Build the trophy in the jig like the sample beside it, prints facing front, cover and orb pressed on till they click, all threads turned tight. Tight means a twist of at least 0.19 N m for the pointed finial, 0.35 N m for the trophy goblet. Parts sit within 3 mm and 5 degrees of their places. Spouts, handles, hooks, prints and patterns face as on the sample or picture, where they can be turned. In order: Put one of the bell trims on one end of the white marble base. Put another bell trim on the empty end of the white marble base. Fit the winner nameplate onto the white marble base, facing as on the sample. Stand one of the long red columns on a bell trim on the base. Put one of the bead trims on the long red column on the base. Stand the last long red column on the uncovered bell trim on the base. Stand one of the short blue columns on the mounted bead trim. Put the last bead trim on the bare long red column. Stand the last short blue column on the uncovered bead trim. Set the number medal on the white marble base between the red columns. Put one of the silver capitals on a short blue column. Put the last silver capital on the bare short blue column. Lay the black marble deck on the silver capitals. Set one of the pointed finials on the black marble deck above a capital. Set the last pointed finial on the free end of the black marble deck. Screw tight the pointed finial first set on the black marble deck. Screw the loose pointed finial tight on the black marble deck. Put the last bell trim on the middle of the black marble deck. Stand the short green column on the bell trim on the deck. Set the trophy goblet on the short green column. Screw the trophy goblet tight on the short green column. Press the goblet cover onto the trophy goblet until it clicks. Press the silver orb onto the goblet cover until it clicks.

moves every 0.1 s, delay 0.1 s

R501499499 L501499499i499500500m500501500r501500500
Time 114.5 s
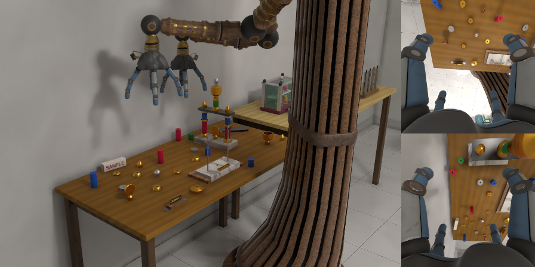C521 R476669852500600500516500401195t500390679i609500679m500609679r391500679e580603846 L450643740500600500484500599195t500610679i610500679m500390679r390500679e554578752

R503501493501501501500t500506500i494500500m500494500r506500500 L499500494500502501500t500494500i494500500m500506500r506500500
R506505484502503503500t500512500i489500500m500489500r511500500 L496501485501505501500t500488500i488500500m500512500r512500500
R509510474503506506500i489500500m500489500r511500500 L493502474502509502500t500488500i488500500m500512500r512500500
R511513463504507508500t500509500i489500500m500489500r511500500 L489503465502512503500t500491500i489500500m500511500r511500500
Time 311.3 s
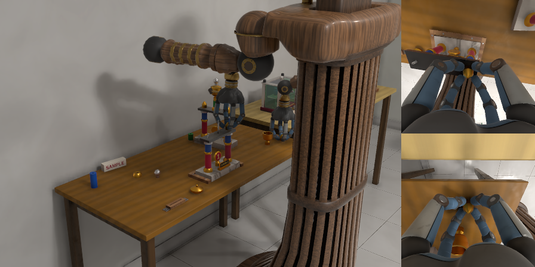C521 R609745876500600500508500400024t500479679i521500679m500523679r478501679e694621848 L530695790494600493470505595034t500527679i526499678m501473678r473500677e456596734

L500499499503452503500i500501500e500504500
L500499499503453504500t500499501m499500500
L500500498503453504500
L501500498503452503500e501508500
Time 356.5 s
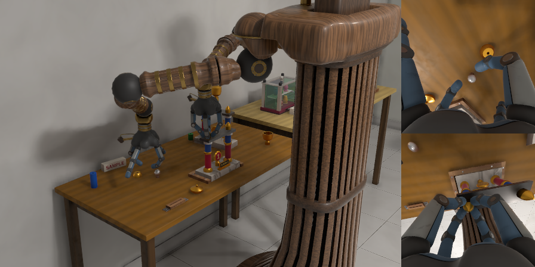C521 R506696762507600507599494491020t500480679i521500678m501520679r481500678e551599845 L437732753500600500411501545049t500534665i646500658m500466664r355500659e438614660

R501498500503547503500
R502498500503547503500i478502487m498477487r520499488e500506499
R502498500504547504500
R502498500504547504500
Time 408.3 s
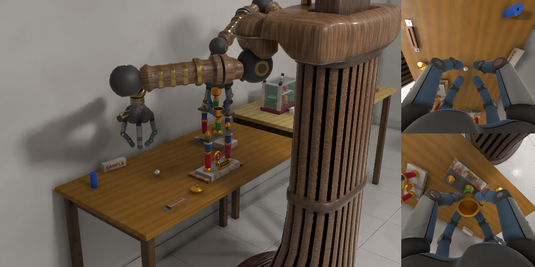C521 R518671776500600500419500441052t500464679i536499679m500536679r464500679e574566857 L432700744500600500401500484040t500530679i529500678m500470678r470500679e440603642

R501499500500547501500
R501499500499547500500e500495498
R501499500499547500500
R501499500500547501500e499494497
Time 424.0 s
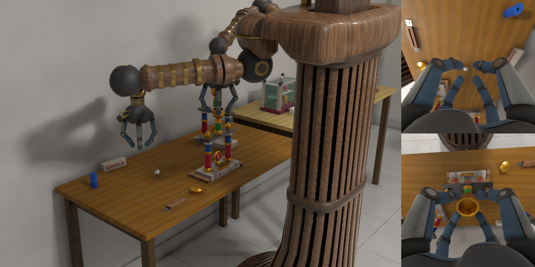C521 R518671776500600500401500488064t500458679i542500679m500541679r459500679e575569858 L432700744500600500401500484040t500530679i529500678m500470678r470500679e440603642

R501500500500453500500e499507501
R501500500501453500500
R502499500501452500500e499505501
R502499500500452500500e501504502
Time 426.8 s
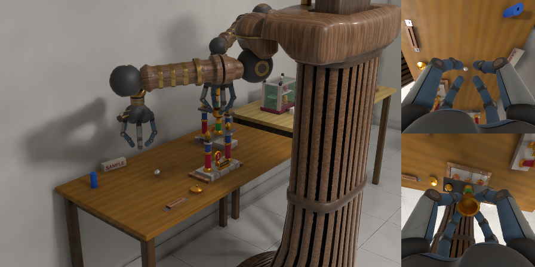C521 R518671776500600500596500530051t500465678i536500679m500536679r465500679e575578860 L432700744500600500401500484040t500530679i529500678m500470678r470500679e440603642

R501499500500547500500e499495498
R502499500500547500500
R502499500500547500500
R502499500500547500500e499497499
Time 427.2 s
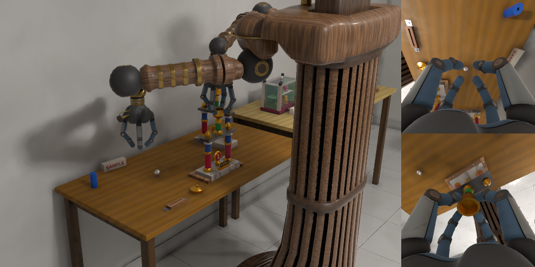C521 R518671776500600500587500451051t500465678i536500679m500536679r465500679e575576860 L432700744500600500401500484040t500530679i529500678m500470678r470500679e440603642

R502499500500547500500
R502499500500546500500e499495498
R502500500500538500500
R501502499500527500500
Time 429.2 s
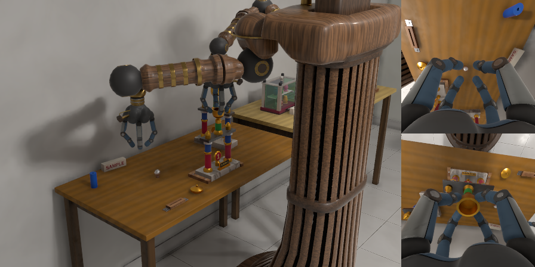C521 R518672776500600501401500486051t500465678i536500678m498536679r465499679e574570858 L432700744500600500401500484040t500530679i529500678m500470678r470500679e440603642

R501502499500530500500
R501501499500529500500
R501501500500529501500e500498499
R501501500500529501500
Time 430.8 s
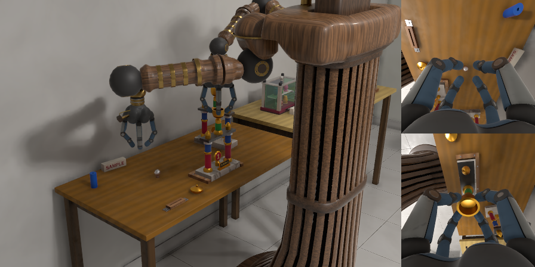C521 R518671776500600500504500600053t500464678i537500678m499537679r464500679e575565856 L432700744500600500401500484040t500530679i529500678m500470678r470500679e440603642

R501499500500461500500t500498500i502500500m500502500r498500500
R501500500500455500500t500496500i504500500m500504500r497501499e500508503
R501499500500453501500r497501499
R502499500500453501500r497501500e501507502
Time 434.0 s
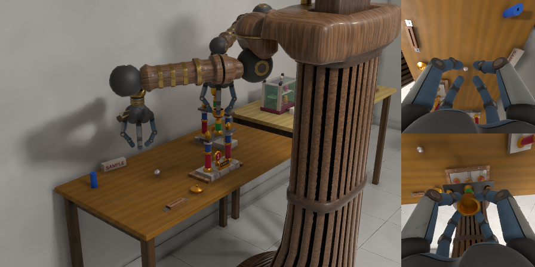C521 R518671776500600500600500498053t500464680i537500679m499538680r464500680e576578860 L432700744500600500401500484040t500530679i529500678m500470678r470500679e440603642

R501500500500521500500t500510495m500482493
R501500500500525500500m500483493e498499498
R501502500500523500500
R501502500500523500500
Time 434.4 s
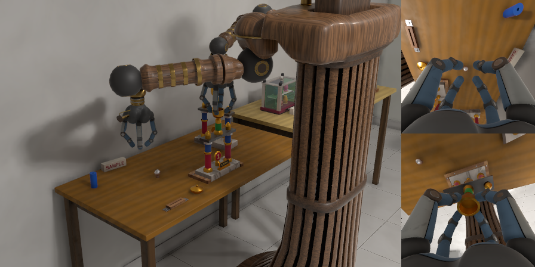C521 R518671776500600500597500474051t500465678i536500679m500536679r466500679e575578860 L432700744500600500401500484040t500530679i529500678m500470678r470500679e440603642

R501502501500527500500e499500499
R502502501500529500500
R502502500500529500500
R502502500500530500500e499501500
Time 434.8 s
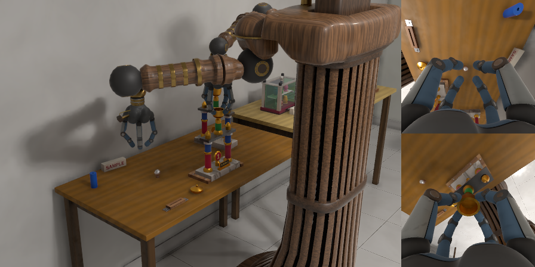C521 R518671776500600500579500439051t500465678i536500679m500536679r466500679e575577860 L432700744500600500401500484040t500530679i529500678m500470678r470500679e440603642

R502502500500530500500m498484494
R502502500500530500500
R502501500500530500500e499499499
R502502500500530500500
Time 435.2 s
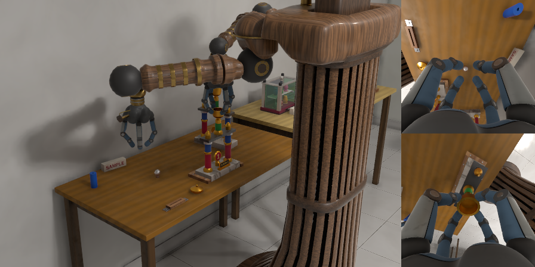C521 R518672776500600500544500410051t500465678i536499679m500535679r466500679e575577860 L432700744500600500401500484040t500530679i529500678m500470678r470500679e440603642

R502502500500530500500i484503494m497484494
R502501500500524500500e500501501
R502502500500516500500
R502500500500494500500
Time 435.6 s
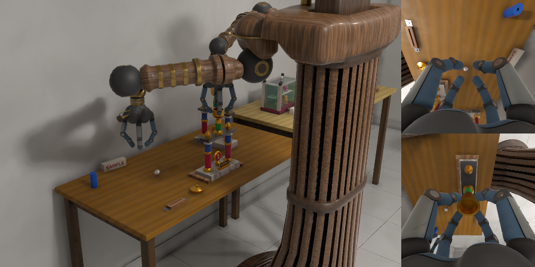C521 R518671776500600500505500400051t500465678i537498679m501535679r466501679e575576859 L432700744500600500401500484040t500530679i529500678m500470678r470500679e440603642

Ri483505493m495484493r516497493
hold
Ri484502494m498484494r517500493
hold
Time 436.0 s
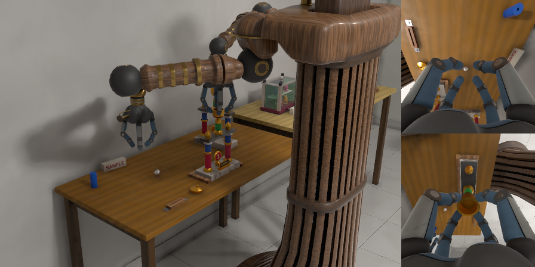C521 R518671776500600500510500401051t500465678i536501679m498535679r465499679e575576860 L432700744500600500401500484040t500530679i529500678m500470678r470500679e440603642

R501500500500504500500
R501501500500511500500
R501502500500519500500
R501502500500526500500e499499499
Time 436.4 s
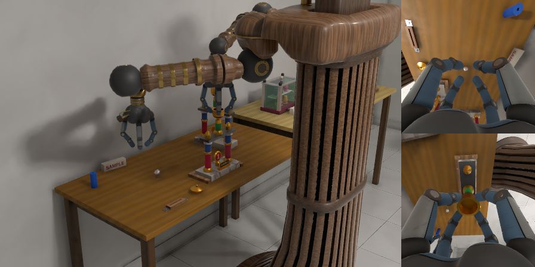C521 R518671776500600500500500400051t500465678i536499679m500535679r466501679e575576860 L432700744500600500401500484040t500530679i529500678m500470678r470500679e440603642

R502502500500526500500
R502499500500490500500
hold
R501500500
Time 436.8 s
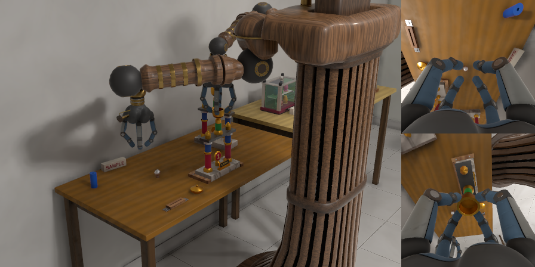C521 R518671776500600500494500400051t500465678i536502679m497535679r466498679e575576860 L432700744500600500401500484040t500530679i529500678m500470678r470500679e440603642

hold
Rt500510496i485499494m501484494r517503493
R500502500t500516493i477499489m502476489r526503488
R501508500t500524488i466499482m502465481r537504480
R501511500500505500500i465499481m502464480r538504479
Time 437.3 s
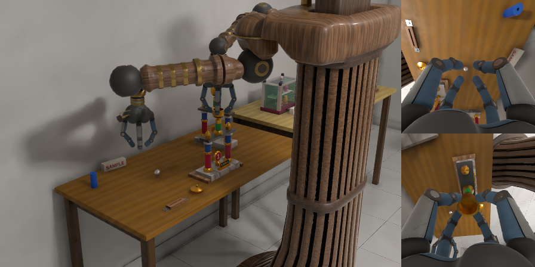C521 R518672776500600500494500400050t500465678i535502679m497535679r466498679e575577860 L432700744500600500401500484040t500530679i529500678m500470678r470500679e440603642

R501510500500513500500t500524488i464498480m503464480r537502479
R501510500500521500500e497504499
R501510500500527500500e498503500
R502510500500530500500e499507502
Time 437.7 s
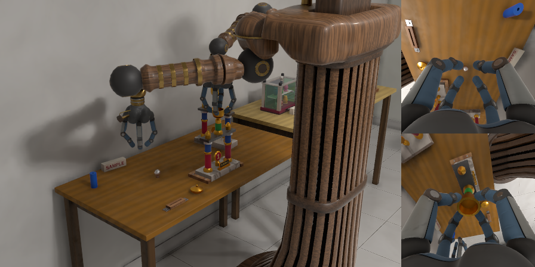C521 R518672776500600500472500404049t500465678i537497678m504534678r468502678e575577860 L432700744500600500401500484040t500530679i529500678m500470678r470500679e440603643

R503509500499531500500e499506500
R504509499499530500500
R503509499500528501500
R503509499500522501500
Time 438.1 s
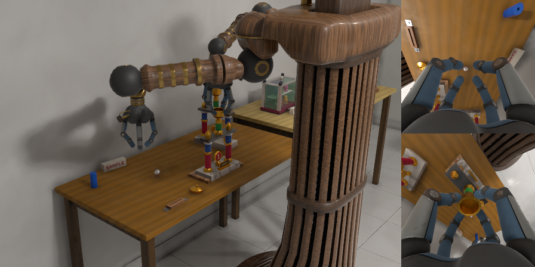C521 R517672777501600500436500423049t500465678i539493679m508534678r470505677e575577859 L432700744500600500401500484040t500530679i529500678m500470678r470500679e440603643

R503509498500512501500
R503509499
hold
hold
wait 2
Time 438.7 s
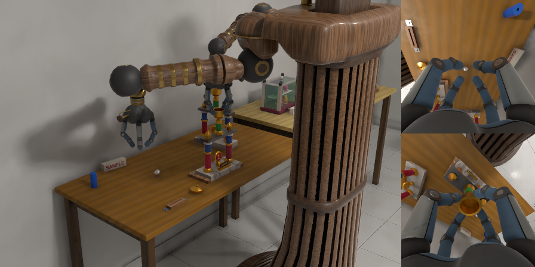C521 R518672776501600500427500432049t500465678i540492679m510534677r472506676e575577860 L432700744500600500401500484040t500530679i529500678m500470678r470500679e440603642

R503509499501496501500
R503508499501489501500t500518492i468505487m492472487r524496488
R503504500500492501500t500506498i489501497m498490497r509499497
R503500500t500499500i500498500m502500500r501502500e502497501
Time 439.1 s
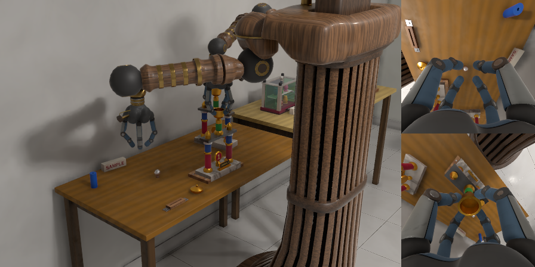C521 R518672776501600500436501424050t500465678i539494679m507534678r470504677e574577859 L432700743500600500401500484040t500530679i529500678m500470678r470500679e440603642

R503499501t500499500i501497500m503501500r500503499e501497500
R503500500t500498499i501497499m502501499r500502498e500499500
R503500500501500501500t500498500i502498500m501501499r499501499
R502499500t500496500i503499500m501502499r498501499
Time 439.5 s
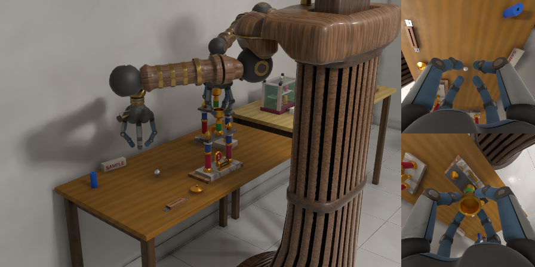C521 R518672776501600500435500424055t500463678i542492679m509537678r468505677e575576860 L432700744500600500401500484040t500530679i529500678m500470678r470500679e440603642

R502493500t500498500i503500500m501502499r498501499
R501487499i501500500
R500481497t500497500i500504499m496504500r492497501
R498477494500501500500i500506500m493504501r491495502
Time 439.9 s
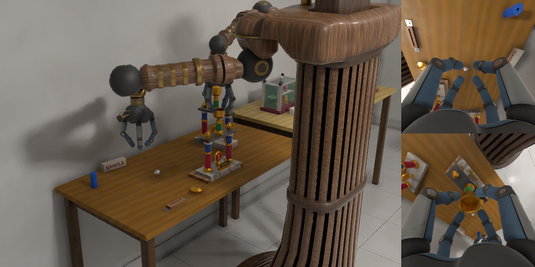C521 R518668776500600500436500423059t500460678i544492679m510539677r466506676e575574859 L432700744500600500401500484040t500530679i529500678m500470678r470500679e440603642

R493478483500502500500t500497501i500506500m492504501r491495502e486490490
R488484472500502500500t500498501i500504500m494502501e474491483
R483495463500503500500r497498501e464498478
R481506459500504500500e459507475
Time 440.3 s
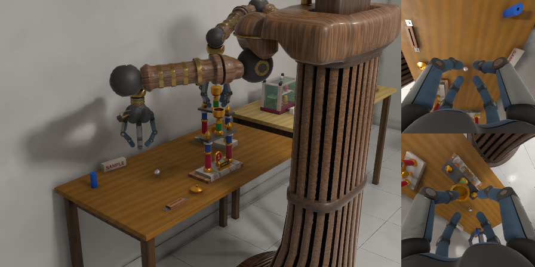C521 R514660767500600500433500425067t500457679i544499679m501543678r457501678e569569855 L432700744500600500401500484040t500530679i529500678m500470678r470500679e440603642

R482517460500504500500i500501500e459513473
R484525463500503501500e462517473
R485532467499503501500e466521474
R487536469499504501500
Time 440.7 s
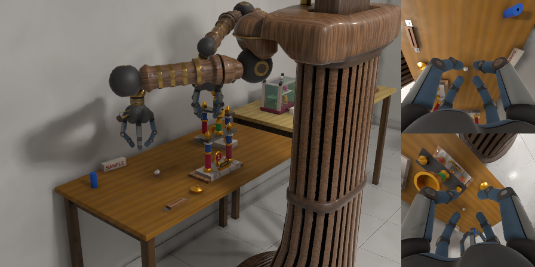C521 R505669749500600501429501429067t500456679i544500679m501543679r456500679e551574842 L432700744500600500401500484040t500530679i529500678m500470678r470500679e440603643

R489539472499504501500
R489540475499504501500
R490542478500504501500e479529478
R491544480500504501500e481527478
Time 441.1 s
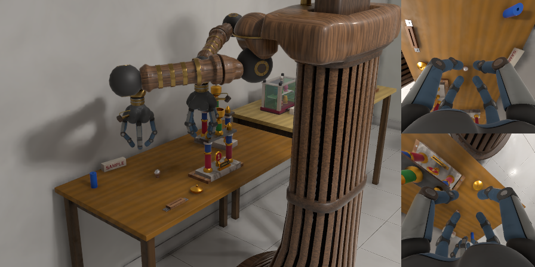C521 R500684739501600500426501433067t500456679i544500679m501543679r456500679e539585831 L432700744500600500401500484040t500530679i529500678m500470678r470500679e440603643

R492545482500504501500e484531480
R494547484500504502500e488533483 Le500502501
R495548487499504502500e491535484
R495547489499504501500e493533485
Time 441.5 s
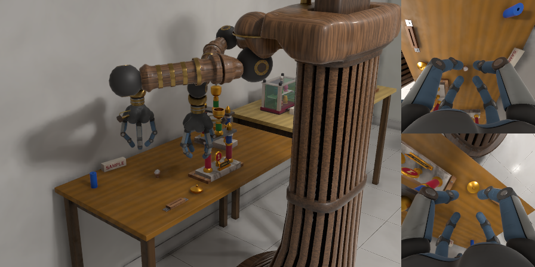C521 R496707729500600501421501439067t500456679i544500679m501544679r456500679e531598821 L432700744500600500401500484040t500530679i529500678m500470678r470500679e440603643

R496545491499503501500e495533486
R498541493500503501500e497529488
R500535496500503501500e498523490
R500527498
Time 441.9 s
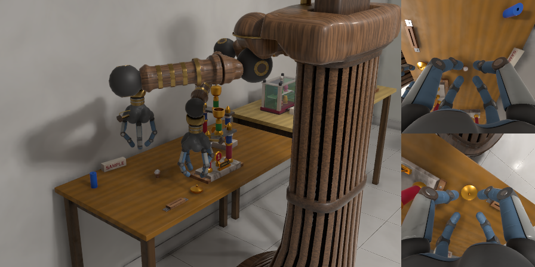C521 R494726725500600501418501443067t500456679i544500679m501544679r456500679e529612814 L432700744500600500401500484040t500530679i529500678m500470678r470500679e440603643

R501518500
R501510500
R501504500
hold
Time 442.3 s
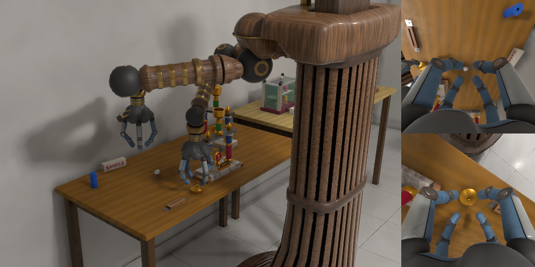C521 R493733725500600500418500443067t500456679i544500679m501543679r456500679e529617812 L432700744500600500401500484040t500530679i529500678m500470678r470500679e440603643

R501499500500501500500
hold
R501500500
R502503500
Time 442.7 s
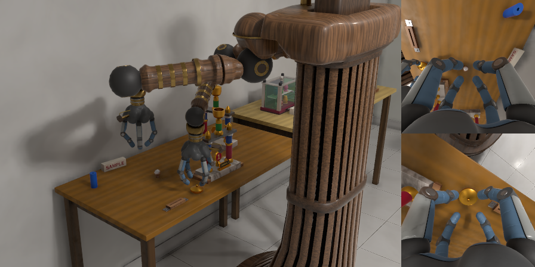C521 R493733725500600500417500444067t500456679i544500679m501543679r456500679e529618812 L432700744500600500401500484040t500530679i529500678m500470678r470500679e440603643

R502506500
R502511500
R502515500e500509496
R502517500e500509496
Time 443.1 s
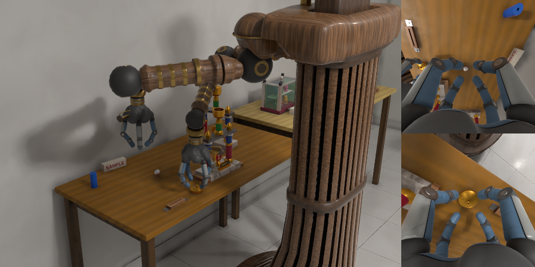C521 R494738725500600500417500444067t500456679i544500679m501543679r456500679e529620811 L432700744500600500401500484040t500530679i529500678m500470678r470500679e440603643

R502516500e501510497
R502512500499499500500e502510498
R502508500e501507498
R501504500
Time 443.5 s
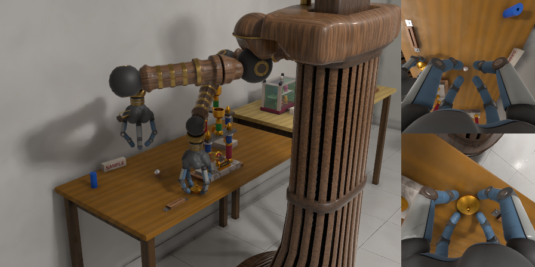C521 R494744725500600500417500444067t500456679i544500679m501544679r456500679e529624810 L432700744500600500401500484040t500530679i529500678m500470678r470500679e440603643

hold
R501499500
hold
Rt500503500i497500500m499498500r503500500
R502499500t500505500i495500500m499495500r505500500
Rt500505500r505500500
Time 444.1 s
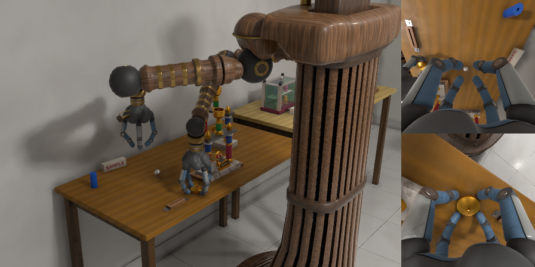C521 R494745725500600500418500443065t500458679i543500679m500543679r457500679e529625810 L432700744500600500401500484040t500530679i529500678m500470678r470500679e440603643

R502500500t500505500i495500500m500495500r505500500
Rt500505500i495500500m500495500r505500500
Rt500505500i495500500m500495500r505500500
Rt500501500i498500500m501500500r505500500
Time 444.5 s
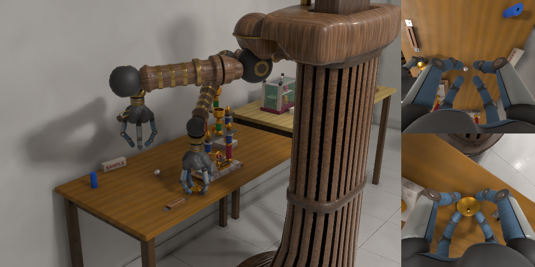C521 R494745725500600500418500443055t500463679i538500679m500538679r462500679e529625810 L432700744500600500401500484040t500530679i529500678m500470678r470500679e440603643

Rt500503499i496500499m500496499r503500499
Rt500504498i495500498m500495498r505500498
R502499499m500494498r504500498
R502493500 L503498502
R501485500 L506499504
R502471502e499482507 L511506509500501500500
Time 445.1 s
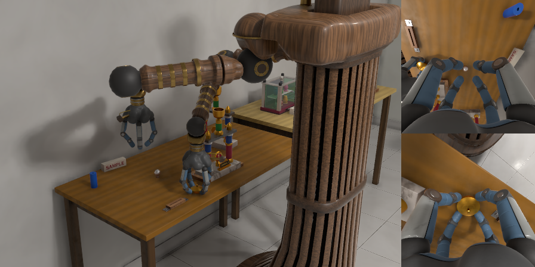C521 R495744725500600500418500443053t500464679i537500679m500537679r464500679e529624810 L432700744500600500401500484040t500530679i529500678m500470678r470500679e440603643

R503460505e500475511 L515515514
R504453508e502470515 L519523518500502500500
R506450510e504470516 L521530520500503500500
R508449513e507469519 L522534520500503501500
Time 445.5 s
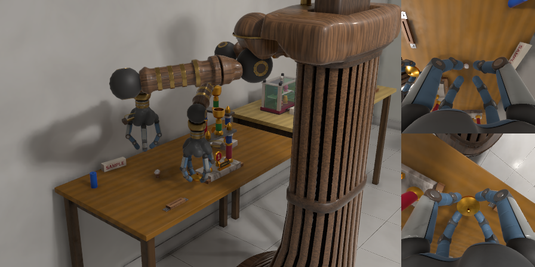C521 R495728727500600499417499443053t500464679i537500679m500537679r464500679e530614815 L438706750500600500401500486040t500530679i529500678m500470678r470500679e439608649

R509450515e509470519 L520534518500503501500
R509450516e512468522 L517532515
R510451517e514468522 L514530512500502500500
R511452520e516470521 L509525508
